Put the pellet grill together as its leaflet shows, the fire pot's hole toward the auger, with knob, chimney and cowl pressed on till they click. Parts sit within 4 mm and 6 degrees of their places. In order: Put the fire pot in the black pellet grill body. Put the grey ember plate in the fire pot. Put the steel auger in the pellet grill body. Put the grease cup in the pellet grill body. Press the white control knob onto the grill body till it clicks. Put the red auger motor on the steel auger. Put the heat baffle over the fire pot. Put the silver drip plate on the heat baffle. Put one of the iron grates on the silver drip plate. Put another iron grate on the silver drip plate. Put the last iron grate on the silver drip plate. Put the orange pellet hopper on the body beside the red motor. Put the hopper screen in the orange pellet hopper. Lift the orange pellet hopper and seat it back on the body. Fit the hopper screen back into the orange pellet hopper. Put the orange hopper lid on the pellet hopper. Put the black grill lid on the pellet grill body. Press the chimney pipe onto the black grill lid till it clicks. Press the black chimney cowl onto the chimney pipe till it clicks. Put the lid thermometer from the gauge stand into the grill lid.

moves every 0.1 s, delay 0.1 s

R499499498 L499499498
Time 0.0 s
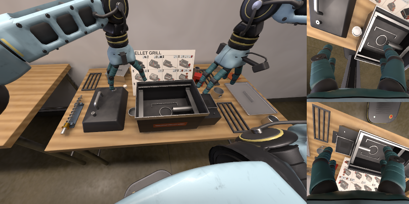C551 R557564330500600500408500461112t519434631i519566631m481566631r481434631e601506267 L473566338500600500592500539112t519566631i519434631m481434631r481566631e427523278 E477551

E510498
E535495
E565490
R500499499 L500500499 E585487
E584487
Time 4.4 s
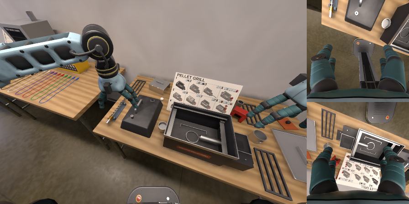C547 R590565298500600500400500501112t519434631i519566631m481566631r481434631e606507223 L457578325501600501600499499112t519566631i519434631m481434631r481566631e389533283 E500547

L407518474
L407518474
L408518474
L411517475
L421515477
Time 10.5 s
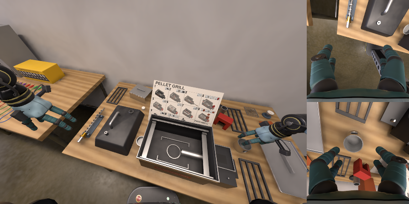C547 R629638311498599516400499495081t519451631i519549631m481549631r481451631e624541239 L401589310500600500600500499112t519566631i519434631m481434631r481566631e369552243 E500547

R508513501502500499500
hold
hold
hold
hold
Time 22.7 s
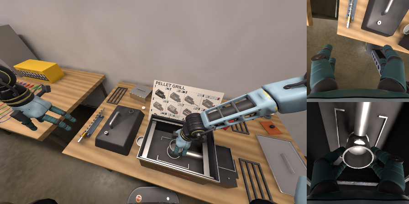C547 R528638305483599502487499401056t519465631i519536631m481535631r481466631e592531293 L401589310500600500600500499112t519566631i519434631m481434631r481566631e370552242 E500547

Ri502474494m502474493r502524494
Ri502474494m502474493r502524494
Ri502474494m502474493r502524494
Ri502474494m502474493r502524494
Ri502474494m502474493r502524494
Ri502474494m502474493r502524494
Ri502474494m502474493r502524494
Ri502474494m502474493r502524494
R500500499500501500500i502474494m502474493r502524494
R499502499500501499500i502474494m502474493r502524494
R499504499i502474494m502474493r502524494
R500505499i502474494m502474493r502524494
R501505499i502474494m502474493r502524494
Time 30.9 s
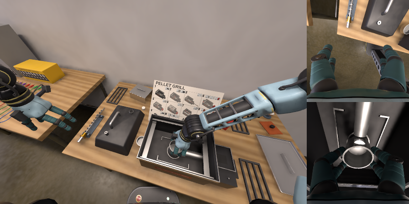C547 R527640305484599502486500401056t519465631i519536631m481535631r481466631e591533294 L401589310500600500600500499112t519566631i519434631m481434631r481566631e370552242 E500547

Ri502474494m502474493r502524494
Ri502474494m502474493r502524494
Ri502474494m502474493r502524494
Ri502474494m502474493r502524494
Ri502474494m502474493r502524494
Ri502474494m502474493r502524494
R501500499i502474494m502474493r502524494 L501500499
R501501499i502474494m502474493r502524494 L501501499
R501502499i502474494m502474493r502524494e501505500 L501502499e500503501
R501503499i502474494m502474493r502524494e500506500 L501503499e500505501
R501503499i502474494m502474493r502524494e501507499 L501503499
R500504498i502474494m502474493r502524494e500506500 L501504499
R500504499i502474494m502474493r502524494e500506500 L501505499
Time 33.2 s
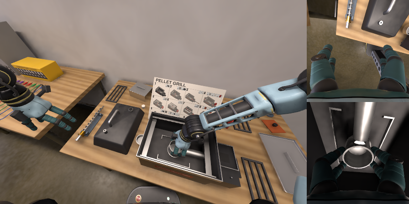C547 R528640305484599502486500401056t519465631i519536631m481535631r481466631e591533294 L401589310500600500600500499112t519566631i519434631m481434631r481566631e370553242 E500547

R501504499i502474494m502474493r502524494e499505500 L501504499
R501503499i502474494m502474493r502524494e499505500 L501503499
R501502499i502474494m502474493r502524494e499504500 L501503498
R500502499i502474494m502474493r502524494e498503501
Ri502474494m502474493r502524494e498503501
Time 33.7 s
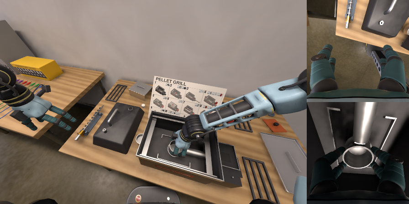C547 R528640305484599502486500401056t519465631i519536631m481535631r481466631e592533294 L401589310500600500600500499112t519566631i519434631m481434631r481566631e370552242 E500547

Ri502474494m502474493r502524494 L501500499
Ri502474494m502474493r502524494
Ri502474494m502474493r502524494
Ri502474494m502474493r502525494
R501499499i502474494m502474493r502525494
Ri502474494m502474493r502525494
Ri502474494m502474493r502525494
Ri502474494m502474493r502525494
Ri502474494m502474493r502525494
R500500499t499514498i502477495m502477494r502522495
Rt500507500i501489499m501489499r501510499
Rt500499500i500501500m500501500r500499500
Rt500498500i500503500m500503500r500498500
Rt500496500i500504500m500504500r500496500
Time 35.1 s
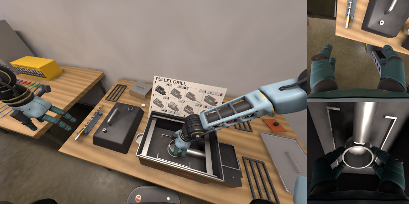C547 R527640305484599502486500401060t519462631i519538631m481537631r481464631e591533295 L401589310500600500600500499112t519566631i519434631m481434631r481566631e370552243 E500547

Rt500491500i500509500m500509500r500490500
R501500499r500490500
Rt500496500i500504500m500505500r500494500
hold
R501499499 L501499495
R501497499 L501499490
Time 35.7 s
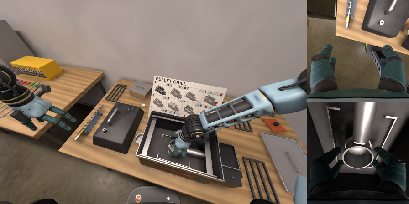C547 R527640305484599502486500401075t519455631i519545631m481545631r481455631e591533295 L401589310500600500600500499112t519566631i519434631m481434631r481566631e370552242 E500547

R501490499 L501499476
R501480499 L501499461
R502465499 L501499457
R504450499 L501499463
R514441500500500499500 L501500475
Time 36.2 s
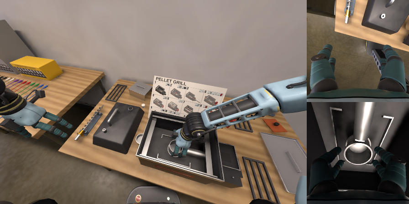C547 R528633305484599502486500401075t519455631i519545631m481545631r481455631e594528290 L401589300500600501600500499112t519566631i519434631m481434631r481566631e371557232 E500547

R525439501499500498500
R542443502499500497500e545490447 L501500494
R556450502499500496500e551503439
R567457501498500495500e553517434
R574462501498499495500
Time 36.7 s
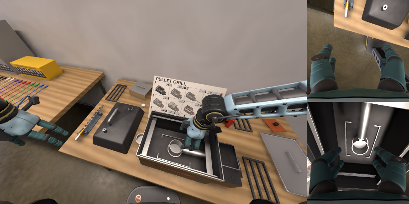C547 R541612306486599503486501401075t519455631i519545631m481545631r481455631e611524270 L401589296500600500600500499112t519566631i519434631m481434631r481566631e371558229 E500547

R578469501498499494500
R580477502498499494500
R582486502498500493500
R583494503498500493500
R579505502498500493500e507576467
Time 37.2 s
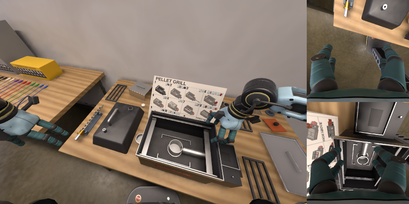C547 R567602308491600502486501401075t519455631i519545631m481545631r481455631e623540250 L401589296500600500600500499112t519566631i519434631m481434631r481566631e371558230 E500547

R572515502498500493500e500565474
R557523500
R542528499499500494500
R525526498499500496500
R514521498
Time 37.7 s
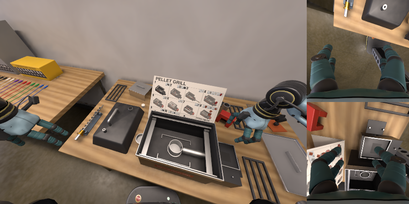C547 R592606309497600501487500401075t519455631i519545631m481545631r481455631e624564240 L400589296500600500600500499112t519566631i519434631m481434631r481566631e370558230 E500547

R506513499
hold
hold
hold
hold
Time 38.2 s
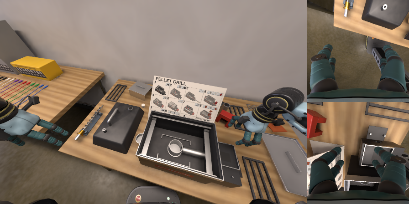C547 R595612309499600500487500401075t519455631i519545631m481545631r481455631e623567238 L401589296500600500600500499112t519566631i519434631m481434631r481566631e371558230 E500547

hold
hold
hold
hold
R499500499
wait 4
B501497496
B504491487
B509483476
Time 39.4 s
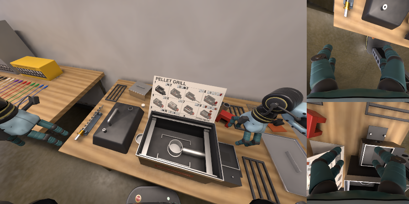C547 R595612309500600500487500401075t519455631i519545631m481545631r481455631e624566239 L401589296500600500600500499112t519566631i519434631m481434631r481566631e371558230 E500547

B513475464
R504502501 B516467452
B518459442
B520453434
B522448428
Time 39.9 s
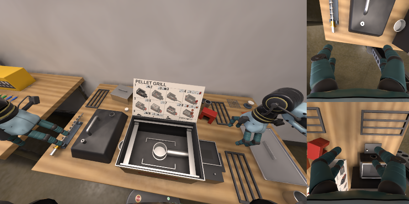C547 R596612309500600500487500401075t519455631i519545631m481545631r481455631e627567236 L401589296500600500600500499112t519566631i519434631m481434631r481566631e374558234 E500547

B524445422
B525442418
B525441416
B525441417
B524443420
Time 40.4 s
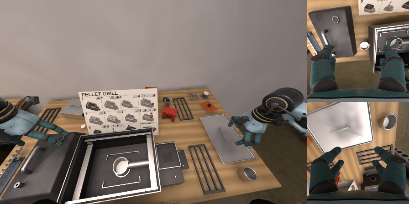C547 R595612309500600500487500401075t519455631i519545631m481545631r481455631e624567238 L401589296500600500600500499112t519566631i519434631m481434631r481566631e371558229 E500547

B523445424
B522450429
B520455436
B517462446
B514469456
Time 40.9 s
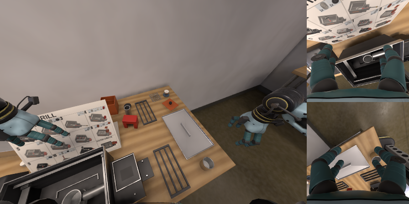C547 R595612308499600500487500401075t519455631i519545631m481545631r481455631e625567236 L400589296500600500600500499112t519566631i519434631m481434631r481566631e372558232 E500547

B511477467
B507485479
B503494491
hold
hold
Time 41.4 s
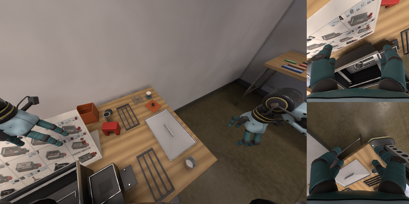C547 R595612308499600500487500401075t519455631i519545631m481545631r481455631e622567238 L400589296500600500600500499112t519566631i519434631m481434631r481566631e369558229 E500547

hold
hold
hold
hold
hold
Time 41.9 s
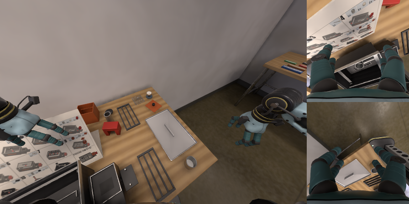C547 R595612309500600500487500401075t519455631i519545631m481545631r481455631e623567238 L400589296500600500600500499112t519566631i519434631m481434631r481566631e370558230 E500547

hold
L500492499
L500485499
L500479499
L500477499
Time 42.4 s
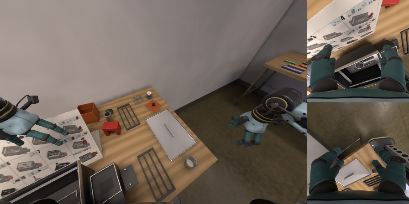C547 R595612309500600500487500401075t519455631i519545631m481545631r481455631e624567238 L400586296500600500600500499112t519566631i519434631m481434631r481566631e370557231 E500547

L500483499
hold
hold
hold
hold
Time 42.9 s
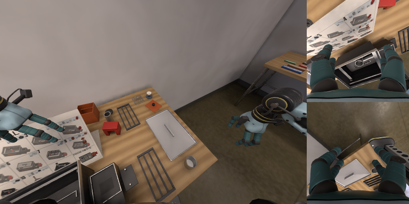C547 R595612309500600500487500401075t519455631i519545631m481545631r481455631e624567238 L401581296500600500600500499112t519566631i519434631m481434631r481566631e370556232 E500547

R500499499 L500498498
R500494499e500495500 L500494498e500496500
R500487499e500487500 L500486499e500488500
R500479499e500479500 L500479499e500479500
R500476499e500475500 L500476499e500475500
R500479499e500478500 L500479499e500478500
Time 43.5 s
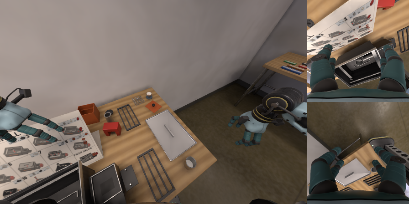C547 R595612309500600500487500401075t519455631i519545631m481545631r481455631e623567238 L400581296500600500600500499112t519566631i519434631m481434631r481566631e370556232 E500547

R500486499e500486500
Re500493500
hold
hold
hold
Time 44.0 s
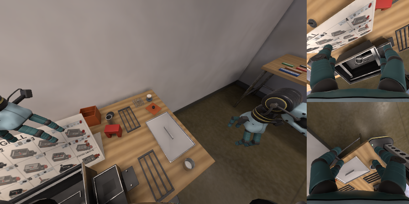C547 R595612309500600500487500401075t519455631i519545631m481545631r481455631e623567238 L400582296500600500600500499112t519566631i519434631m481434631r481566631e370556232 E500547

L500499498 B499501498
B497508487
B494518469
L498500498 B491528450
B489534440
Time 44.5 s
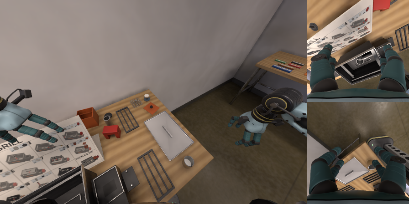C547 R595612309499600500487500401075t519455631i519545631m481545631r481455631e622567238 L400581296500600500600500499112t519566631i519434631m481434631r481566631e369557232 E500547

B488537438
B489533444
B492525456
B495514475
R504502501
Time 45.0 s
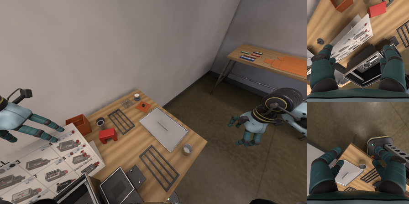C547 R596612309500600500487500401075t519455631i519545631m481545631r481455631e625567239 L401582296500600500600500499112t519566631i519434631m481434631r481566631e372556233 E500547

hold
hold
hold
hold
hold
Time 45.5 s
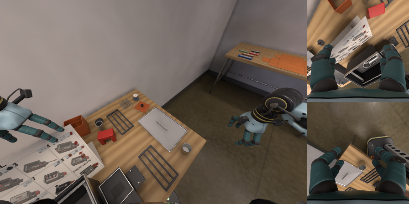C547 R595612309500600500487500401075t519455631i519545631m481545631r481455631e623567238 L401581296500600500600500499112t519566631i519434631m481434631r481566631e370556232 E500547

hold
hold
Lt500499500i500501500m500501500r500499500
L500497499t500488500i500512500m500512500r500488500
L499493498
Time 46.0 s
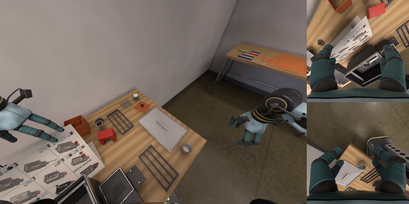C547 R595612309500600500487500401075t519455631i519545631m481545631r481455631e623567238 L401581296500600500600500499109t519563631i519437631m481437631r481563631e370556232 E500547

L496484497500499500500t500489500i500511500m500511500r500489500
Re500500500 L491477496499498500500t500489500i500511500m500511500r500489500e499490501
Re500500500 L479477492498495500500t500489500i500511500m500511500r500489500e501484491
Re500500500 L465483488497493500500t500489500i500511500m500511500r500489500e503480479
L448497482496489500500t500489500i500511500m500511500r500489500e507479463
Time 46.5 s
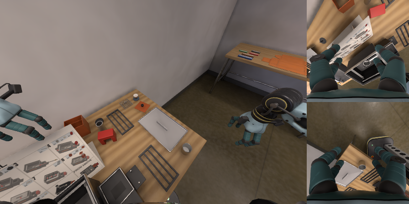C547 R595612309500600500487500401075t519455631i519545631m481545631r481455631e623567238 L396575294500600499600500503073t519544631i519455632m481455631r481545631e370553231 E500547

L435511477495486500500t500489500i500511500m500511500r500489500e511476456
L425522474495484500500t500496500i500509500m500509500r500491500e515467455
L420528472494483500500t500496500i500504500m500504500r500495500e516463462
L417530472494483501500t500498499i500502499m500502499r500498499e513468475
L416531471494483501500t500491498i500510498m500510498r500490498
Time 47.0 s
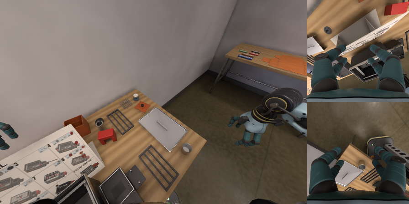C547 R595612309500600500487500401075t519455631i519545631m481545631r481455631e624567239 L369582286504600492597498522052t519534631i519465631m481465631r481535631e375542216 E500547

L416532471495482500500t500497499i500505499m500505499r500495499
L416534471495482500500t500502500i500500501m500500501r500501500
L417535471495482499500t500504501i500496501m500496501r500504501
L420537471494483500500
L428543474495485500500
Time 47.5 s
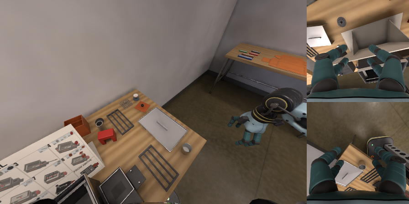C547 R595612309500600500487500401075t519455631i519545631m481545631r481455631e624567238 L338594277509599486590498544049t519533631i519467631m481467631r481533631e374540220 E500547

L440551478495487500500
L456563484497491501500
L472573489498494501500
L485581493
L493584496
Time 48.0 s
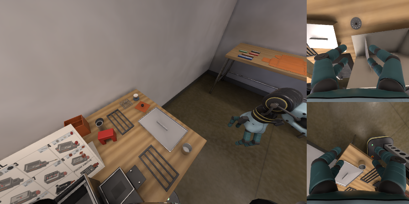C547 R595612309500600500487500401075t519455631i519545631m481545631r481455631e624567238 L321618271513598483583499555050t519533631i519467631m481467631r481533631e371546232 E500547

L497577497
L499565498
L500546498
L501529498
L501515499
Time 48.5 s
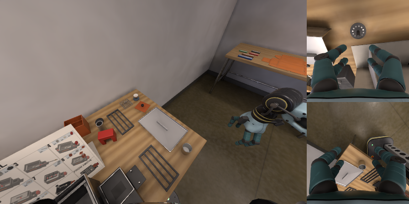C547 R595612309500600500487500401075t519455631i519545631m481545631r481455631e624567238 L320641271512598483583499555050t519533631i519467631m481467631r481533631e370553241 E500547

hold
L501502499
hold
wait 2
L500502499
L501505499
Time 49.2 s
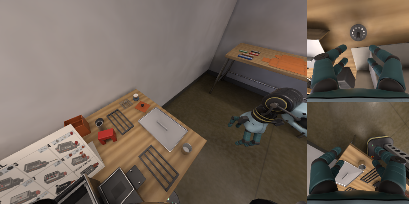C547 R595612309500600500487500401075t519455631i519545631m481545631r481455631e624567238 L320643271512598483583500555050t519533631i519467631m481467631r481533631e370554242 E500547

L501514500
L501522500
L501527500
L500527500
L500521499
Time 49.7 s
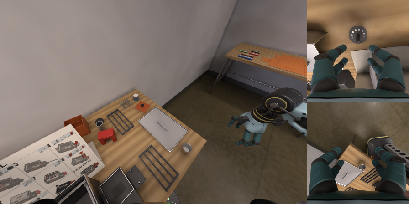C547 R595612309500600500487500401075t519455631i519545631m481545631r481455631e624567238 L321650271512598483583500555050t519533631i519467631m481467631r481533631e370558246 E500547

L501514499500500501500
hold
L501502499
hold
hold
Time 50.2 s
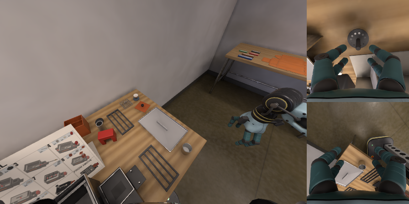C547 R595612309500600500487500401075t519455631i519545631m481545631r481455631e624567238 L321654271511598483583500555050t519533631i519467631m481467631r481533631e371560248 E500547

Lt500491500i500508500
Lt500483501i500510501
Lt500483501i500510501
Lt500486500i500510501
Li500511500
Lt500496499i500512499
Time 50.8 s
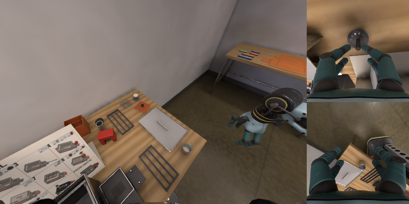C547 R595612309500600500487500401075t519455631i519545631m481545631r481455631e624567238 L321654271511598483583500555018t519513632i519479632m481467631r481533631e371560248 E500547

Lt500498499
Lt500498499
Li500506498
Lt500497499i500508497
Li500510496
Lt500496499i500511496
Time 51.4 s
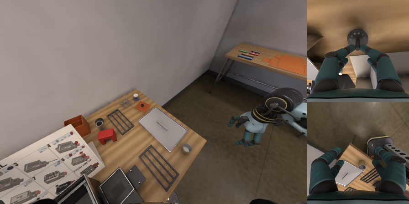C547 R595612309500600500487500401075t519455631i519545631m481545631r481455631e624567238 L321654271511598483583500555008t519512631i519488632m481467631r481533631e371560248 E500547

Li500512495
Lt500495498i500513494
hold
hold
L501496499
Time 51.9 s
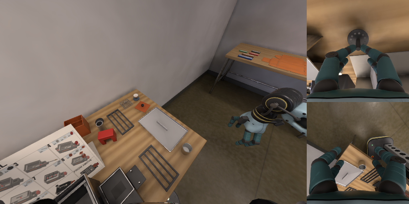C547 R595612309500600500487500401075t519455631i519545631m481545631r481455631e624567238 L321654271511598483583500555007t519512631i519489631m481467631r481533631e371560248 E500547

L500488499
L500476499
L500459499
L501444499
L501431499e499474464
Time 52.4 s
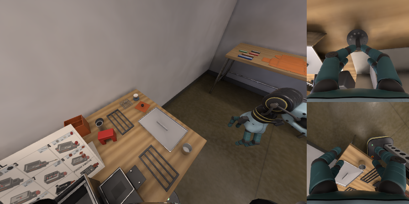C547 R595612309500600500487500401075t519455631i519545631m481545631r481455631e624567238 L321645271511598483583500555007t519513631i519489631m481467631r481533631e370554242 E500547

L501422499e501478465
L501418499
L501416498
L501416498
L501415498
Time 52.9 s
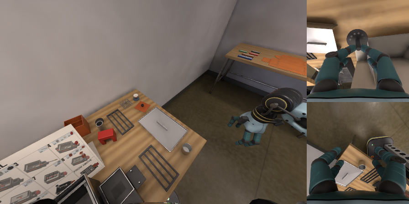C547 R595612309500600500487500401075t519455631i519545631m481545631r481455631e624567238 L320615271510598483584500555007t519513631i519490631m481467631r481533631e371546230 E500547

L501416498
L501419499
L502428498
L502440498
L502458499e500492509
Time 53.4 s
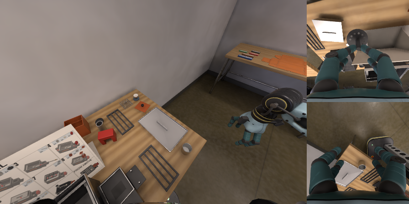C547 R595612309500600500487500401075t519455631i519545631m481545631r481455631e624567238 L320586271510598483583501555007t519513631i519490631m481467631r481533631e371543230 E500547

L502474499e499492508
L502486500
hold
L501497499
hold
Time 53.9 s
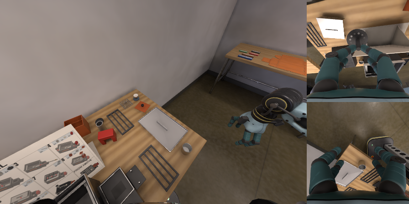C547 R595612309500600500487500401075t519455631i519545631m481545631r481455631e624567238 L320580271511598483583500555007t519513631i519490631m481467631r481533631e371541232 E500547

hold
hold
B499500501
B495502508
B487504520
B477508535
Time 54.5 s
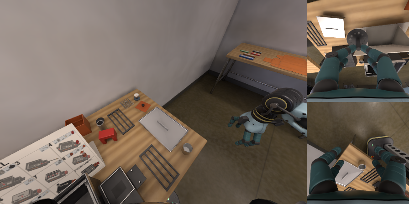C547 R595612308499600500487500401075t519455631i519545631m481545631r481455631e623567237 L320579270511598482583501555007t519513631i519490631m481467631r481533631e371541230 E500547

B468510549
B460512561
B454513570
B450514575
B449515577
